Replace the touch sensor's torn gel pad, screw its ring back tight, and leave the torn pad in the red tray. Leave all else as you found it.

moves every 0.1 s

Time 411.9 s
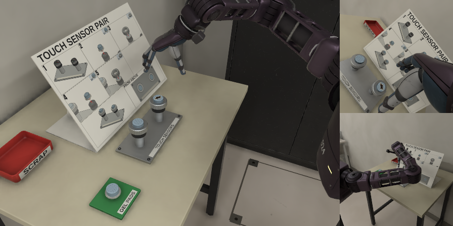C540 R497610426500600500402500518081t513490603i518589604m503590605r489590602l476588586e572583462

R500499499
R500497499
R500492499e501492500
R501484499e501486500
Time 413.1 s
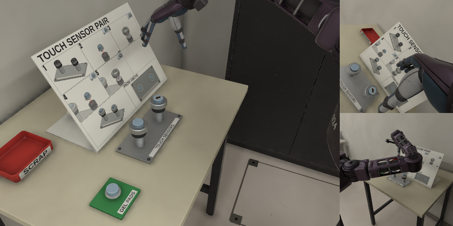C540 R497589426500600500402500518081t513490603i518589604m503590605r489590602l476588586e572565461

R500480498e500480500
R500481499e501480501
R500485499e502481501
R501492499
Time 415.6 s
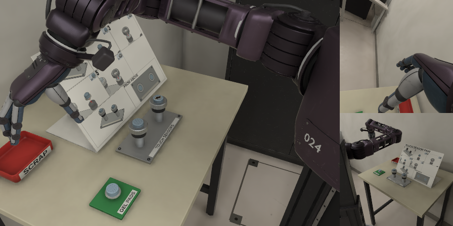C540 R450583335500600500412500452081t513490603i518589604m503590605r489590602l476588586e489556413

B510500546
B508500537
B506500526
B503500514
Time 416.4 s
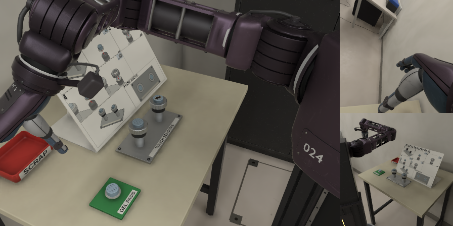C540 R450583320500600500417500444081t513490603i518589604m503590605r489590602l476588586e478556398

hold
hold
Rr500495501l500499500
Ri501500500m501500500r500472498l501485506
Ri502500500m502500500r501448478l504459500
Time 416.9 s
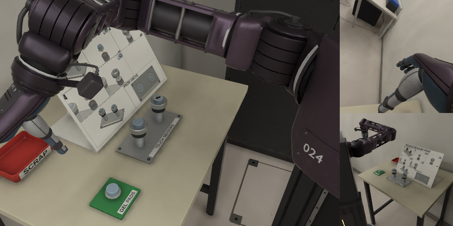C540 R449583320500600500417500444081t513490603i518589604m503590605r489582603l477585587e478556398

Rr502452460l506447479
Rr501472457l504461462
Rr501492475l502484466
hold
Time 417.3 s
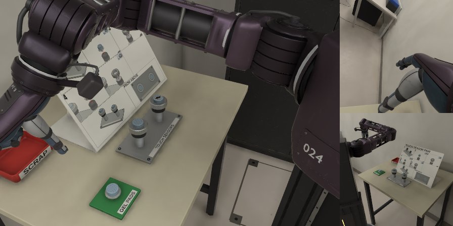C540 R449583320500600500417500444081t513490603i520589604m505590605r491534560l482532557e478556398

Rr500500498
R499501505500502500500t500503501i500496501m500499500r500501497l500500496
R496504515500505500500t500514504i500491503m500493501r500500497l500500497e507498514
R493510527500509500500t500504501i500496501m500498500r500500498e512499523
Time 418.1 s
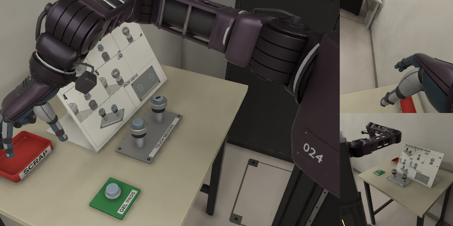C540 R445591340500600500406500465074t513497605i520583606m505584605r492534555l482533550e487559413

R499524551500518500500m500502500
R502524551500518500500
R505523550501519500500
R508522550501519500500
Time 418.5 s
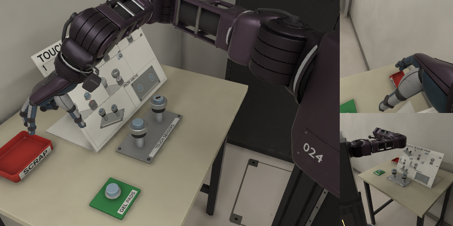C540 R446601362500600499401500490080t513493604i520585605m505586605r492534556l482533550e499563425

R510522550501520500500
R513521551500520500500
R515520550500520500500e536498521
R519519550501521500500
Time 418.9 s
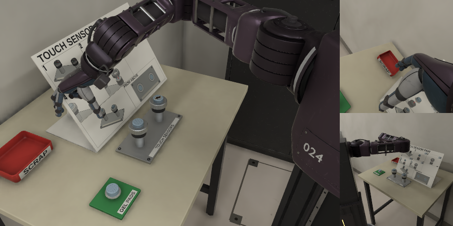C540 R451610383500600499402500518080t513493604i520586605m505586605r492534556l482533550e514565434

R522518548501522500500
R524517547500523500500
R527515545500523500500e528459506
R530513545501524500500e523446501
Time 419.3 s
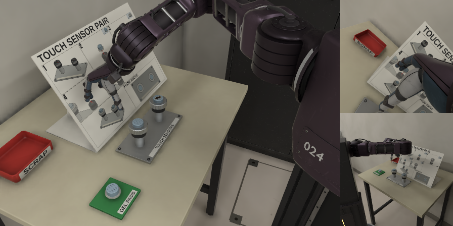C540 R461617402499600499412500548080t513493604i520586605m505586605r492534556l482533550e528560440

R535512545501526499500e523450499
R537510543500527500500e522465497
R539510539500528500500e519473497
R541508536501530499500e512472494
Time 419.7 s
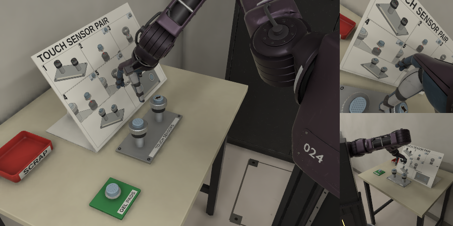C540 R476622420499600499436500577080t513493604i520586605m505586605r492534556l482533550e537543438

R541505532501533499500e505471491
R536503525500532499500e497473489
R525501516500528499500e490479490
R513500507500520499500e489490494
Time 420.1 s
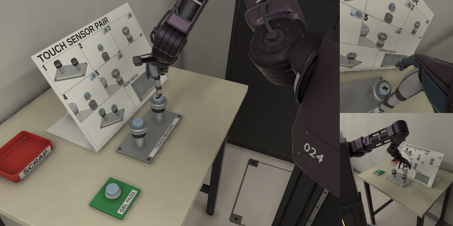C540 R491623431499600499475500597080t513493604i520586605m505586605r492534556l482533550e537532434

hold
R501500499501503500500
hold
hold
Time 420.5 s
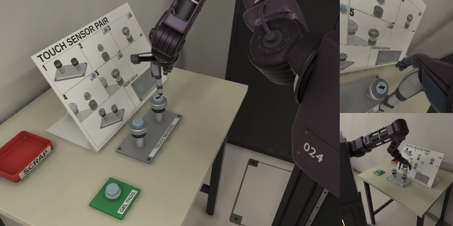C540 R492623431500600500483500599080t513493604i520586605m505586605r492534556l482533550e536532434

R500500499
hold
R500504499t500505500i500495500m500495500
R500512498
R499519497t500505500m500495500
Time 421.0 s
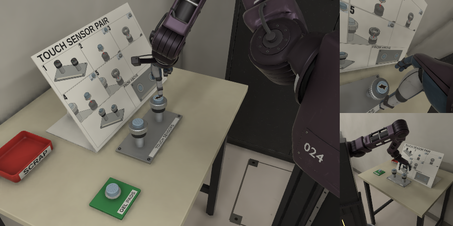C540 R492626431500600500483500599072t513497605i520581606m505582605r492534556l482533550e534533434

R499523498t500504500i500496500m500495500
R500523498500499499500i500499500m500499500
R500522498t500514501i500493501m500493500r500500499l500500499
R500518498500500500500t500505500i500498500m500497500r500500499
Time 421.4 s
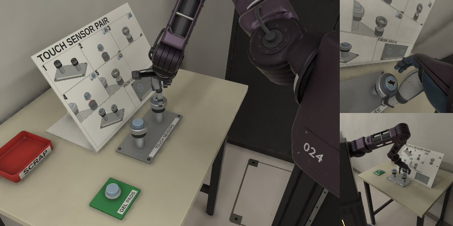C540 R492635431500600500482500598064t513502605i520578606m505578605r492534555l482533550e528539435

R500514498t501516499i500492500m500491499r500500498l500500498
R500509498t500495499i500501499m500501500r500500501l500500501
Rr500500501l500500501
Rt499491500
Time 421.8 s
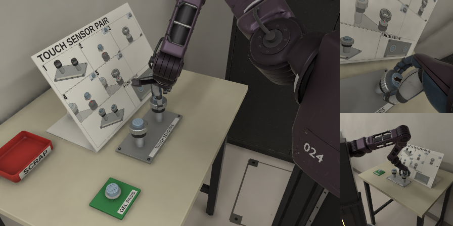C540 R491639431500600500483500598056t513506605i520575605m505575605r492534555l482533550e525542436

Rt500495500
Rt500499500
hold
hold
hold
R500499498
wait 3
R500500499500499500500t500511500i500488500m500489500
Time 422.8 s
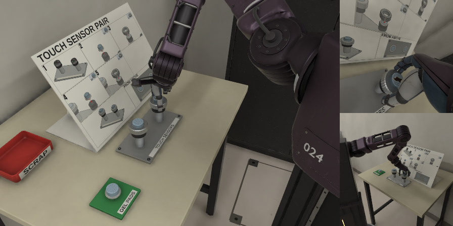C540 R491639430500600500483500598061t513502604i520576605m505576605r492534555l482533550e525542436

Rt500512500i500487500m500488500
R500499499500499500500t500512500i500488500m500488500
R500499499500499500500t500501500i500499500m500500499
R501499498500498500500t501515498i499494499m500494498r500500498l501500498
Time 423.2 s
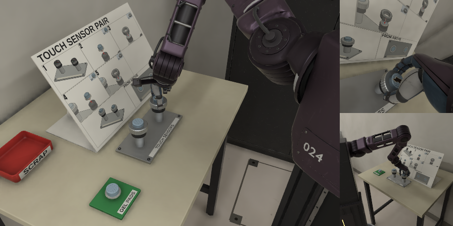C540 R491639431500600500481500598048t513509605i520568605m505569606r492534555l482533550e526542436

R501500498500496500500t502528494i499488498m500488496
R500500498500487500500t502534490i499483497m500483495r500500497
R500499499500475500500t502532491l501500498
R499499499500458501500t501535489i498479496m500480495r500500498
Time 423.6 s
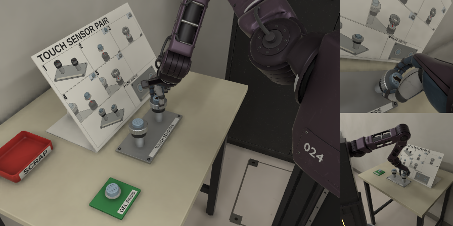C540 R492639431500600500457501590044t517512605i520568605m505568605r492534553l483533548e527540435

R498499499500445501500t498535489m500481495r500500498l500500498
R498498498500439501500t496535489r500500498l500500498
R498498498501438501500
R499498498501438501500i499482497m501483496r500500498l500500498
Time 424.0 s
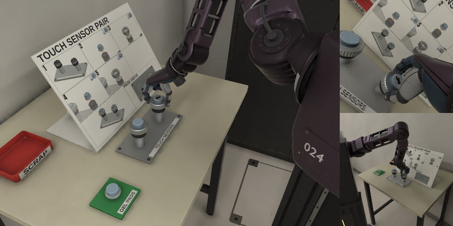C540 R491639430499600499404500527044t511510604i519565605m505567605r492533551l482533546e538535436

R500498499501438500500t502536490i499484497m500484496r500500498
R500499500501438500500t504535490i499486497m500485496l500501498
R500500500501439500500t504533492i499487497m500486496r500501498
R500500501500440500500t503531493
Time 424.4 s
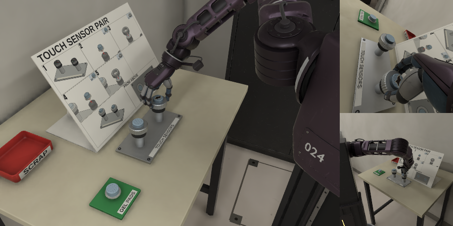C540 R492639430500600501417501444044t512510604i520566605m505568605r492534548l482534544e560551440

R499499500500438500500t502530493m500486497l500501499
R498499499499438500500m500485496r500501499
R498499499499438500500t502531492i498484497m500484496
R498499499500439500500t502532491l500501500
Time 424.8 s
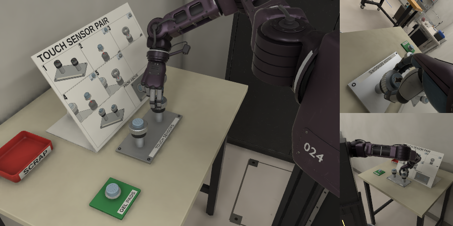C540 R492639431500600500490500400044t512511604i520567605m505568605r492535547l482535543e550564442

R498498499501438500500t502533491i498483497m500482495r499501500e434478493
R497498498500438500500t503534490i498482497e427466486
R497499497500439500500t503534490i498481496m499480494e435470481
R498499497500438500500e450479480
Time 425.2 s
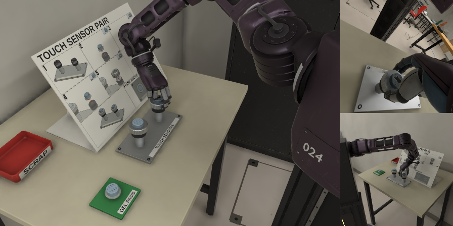C540 R492639431500600500570501428044t513511604i520567605m505569606r491535547l482535543e526554438

R499499497500438500500m499481494r500501499e459482480
R499499497500438500500e467483481
R499499497500438500500e472480480
R499499497500438500500e475478479
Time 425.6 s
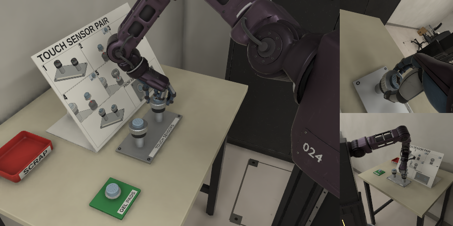C540 R492639431500600500600500509044t513511604i520567605m505568605r491536547l482535543e511545431

R500499497500439500500e482480482
R500499497500439500500t502534490m500483495
R500499497500439500500
R500499498500439500500
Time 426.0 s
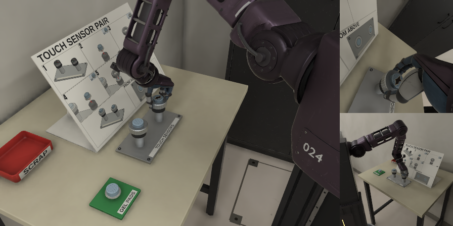C540 R491639431500600500557500582044t513511604i520567605m504568605r491536547l482535543e507538425

R500499498500439500500
R501499498500439500500e507487498
R501499498499443500500
R501499498499463500500
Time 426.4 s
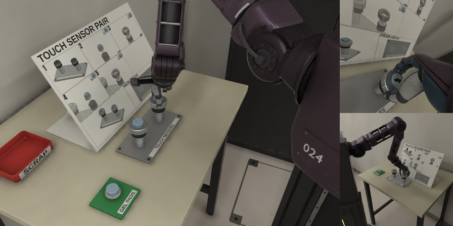C540 R491639431500600500478500598044t513511604i520567605m504568605r491536547l482535543e509532424

hold
Rt501533491i498482497
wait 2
Rt500517497i499491499m501491498
Rt501500500i501500500m500499500
R501500498500501500500t500498500i500502500m500502500
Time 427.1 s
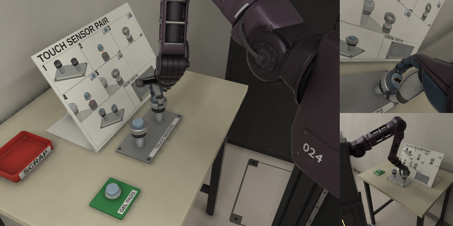C540 R491639431500600500474500597045t513510604i520568605m505569605r491536547l482535543e509531424

R501500498500504500500t500496500i500504500m499504500
R501500499500514500500t500490500i499509500m500509500r500500501l500500501
R500499499500526500500t499492500i500509500m500509500r500497503l501498504
R499499500501541500500t499496500i500505500m501504500r500499504l500499503
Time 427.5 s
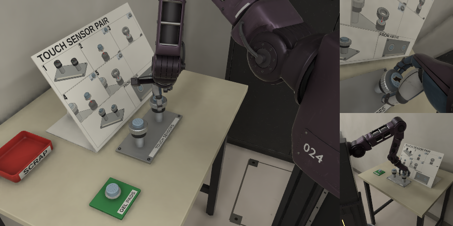C540 R492639431500600500493500600062t513502605i520576606m504577605r491536548l482535544e509532424

R500500500501554500500i500499500m501499500r500497504l501498504
R501500499500560500500t500502500m501497500r500500505l500500503e498517507
R500500498500562500500
R500500498499562500500l500500501
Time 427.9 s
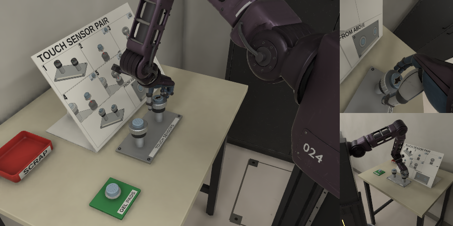C540 R491639431500600500567500574061t513503605i520576606m506576605r491534553l482534548e508538426

R501500498499562500500r500500502l500500501
R501499498500562500500
R501499498500562500500
R501500499500561500500
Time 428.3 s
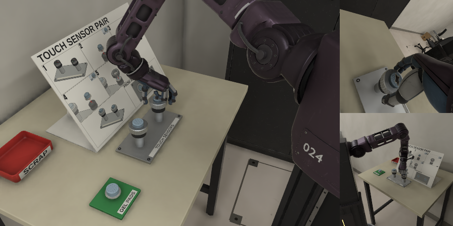C540 R492639430500600500600500496060t513503605i520575606m506576605r492534555l482534549e508542428

R500500499499561500500
R500499499499561500500
R500499499500561500500
R501499499500561500500e516496508
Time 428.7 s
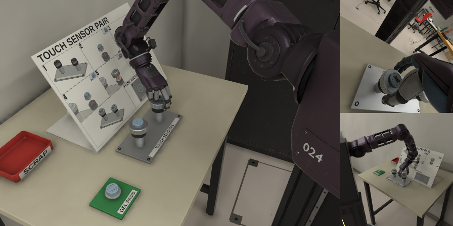C540 R491639430500600500561500421060t513503605i520575606m506576605r492534555l482534549e511543429

R501499499500561500500
R501499499500562500500
R501500499500561501500
R501500499500561501500
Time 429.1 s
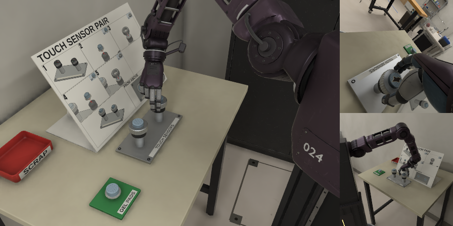C540 R491639431500600500478500402060t513503605i520575606m506576605r492534555l482534549e520538432

R501499498500562500500
R501499498500562500500e551494512
R501498499500560501500
R502499499500552501500
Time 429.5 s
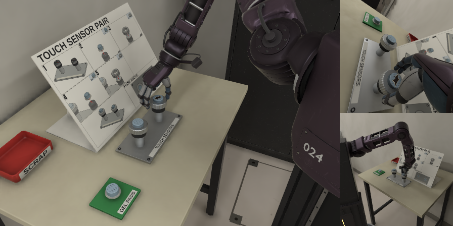C540 R491639431499600501411500454060t513503605i520575606m506576605r492534555l482534549e540536437

R503500497499543500500
R503500496499539499500e571559505
R501500496500545499500e547560499
R498500498501555499500e520550500
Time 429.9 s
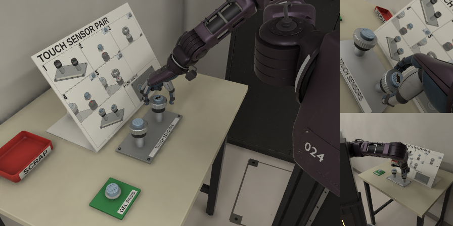C540 R492639430501600499401501515060t513503605i520575606m506576605r492534555l482534549e569557439

R497499499501560500500e483524505
R498498500501562500500e455503509
R498498500502557500500e437486509
R499499499502551500500e431480504
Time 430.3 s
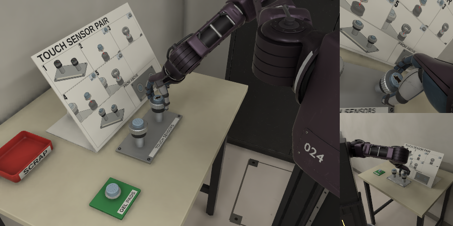C540 R492639430500600498446501584060t513503605i520575606m506576605r492534555l482534549e557562442

R499500499502542499500e432475497
R499500499501525499500e456482495
hold
hold
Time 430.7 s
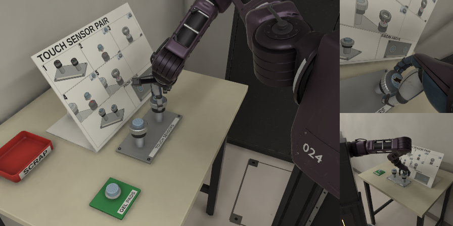C540 R491639431500600500483500598060t513503605i520575606m506576605r492534555l482534549e539555441

R501500499
Rt500501500m500499500l501499501
Rt500512500i500489500m500488500
Re496496499
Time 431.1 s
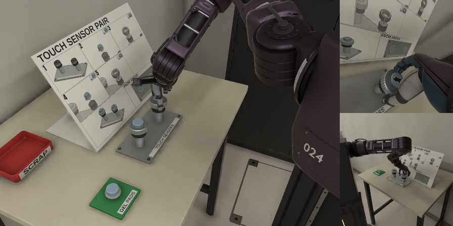C540 R492639431500600500482500598056t513505605i520574606m506573606r492534555l482533550e539555441

R500499499501499500500t500511500i500490500m500489500
Rt500504500i500500499m500497499e493492498
R500500498500491500500t501517497i499494499m499492497r500500498l500500498e495485497
R500500498500480500500t502529493i499489498m499487495e499480496
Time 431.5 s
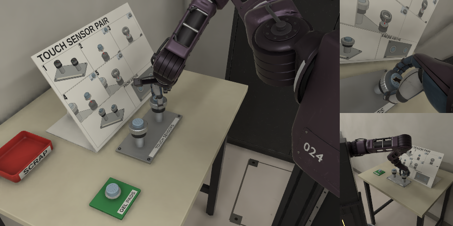C540 R492639431500600500477500597047t513510605i520569605m505569606r492534555l482533550e537551440

R499499498500464500500t502531492i499486498m500485495r500500497
R499499499500450500500t502532491i499483497m500482495l501500498
R499499499500441500500r500500498
R499499499500439500500r500500498l501500498
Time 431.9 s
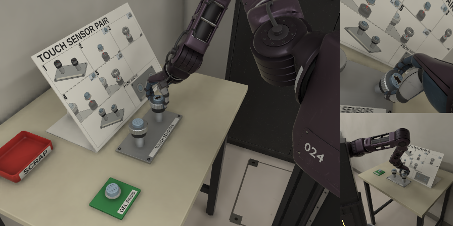C540 R492639431500600500424500565044t512511605i520567605m504568605r492534552l483533547e544542439

R499499499500438500500i498485498r500500498l500500498
R500499499500438500500
R500499499500438500500m501484496r500500498l500500498
R500499499500439501500
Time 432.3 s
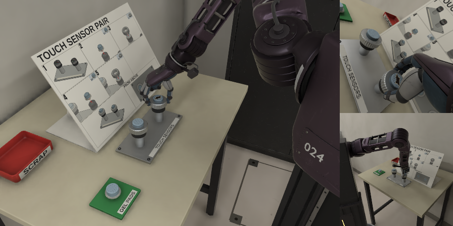C540 R492639431501600500402501482044t513510605i520567605m504567605r492533550l482533545e553542439

R500499499500439501500
R499499498500439500500r500501498l500501499
R499499498500439499500
R499499498500438500500
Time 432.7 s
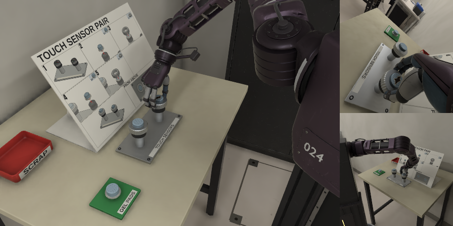C540 R492639431500600501451500413044t513511604i520567605m505568605r492534548l482534544e550552441

R499499498500439500500
R499499498500439500500
R499499498500438499500e447496489
R499499498501439499500e444485483
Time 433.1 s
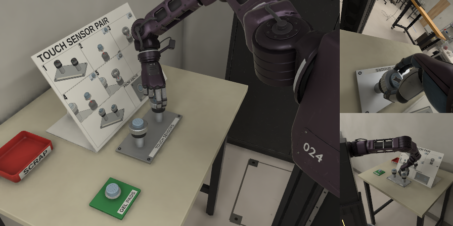C540 R492639431499600500535500406044t513511604i520568605m505568606r492534548l482534544e532554440

R499499498501438499500e447484480
R499499498500439500500t501532491i498484497m500482495r500501499l500501499e458485480
R500499498500439500500e466484480
R500499498500439500500e471480479
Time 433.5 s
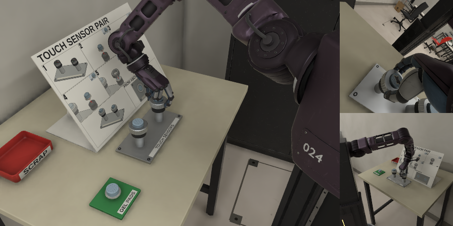C540 R492639431500600500594500467044t513511604i520568605m505568605r492535547l482535543e514547432

R500499498500439500500e475479479
R500499498500439500500
R500499498500439500500
R500499499500439500500
